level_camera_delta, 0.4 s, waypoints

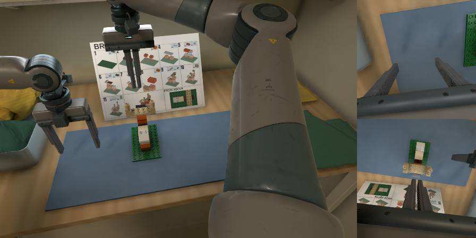R -133 363 571, 0 100 -1, -98 0 -19, 5. L -318 515 447, 0 100 0, 98 0 20, 100. Camera 585, 0 67 74, 100 1 0

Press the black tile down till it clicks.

R497573505501500500495 L500500500
